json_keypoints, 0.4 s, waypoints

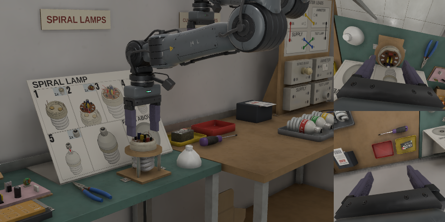R 603 -218 339, 0 0 -100, 0 100 0, 94. L 401 248 132, 0 0 -100, 0 100 0, 74. Base. Camera -459 988 415, 70 -68 -20, -70 -72 0
{"right": {"points": [603.2, -218.2, 458.6, 603.2, -275.3, 338.6, 603.2, -161.3, 338.6]}, "left": {"points": [401.7, 247.5, 251.9, 401.2, 294.5, 131.9, 401.4, 200.6, 131.9]}, "base": [0.0, 0.0, 0.000]}

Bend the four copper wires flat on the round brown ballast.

{"left": {"points": [401.1, 248.2, 243.5, 400.7, 295.2, 123.5, 400.9, 201.3, 123.5]}}
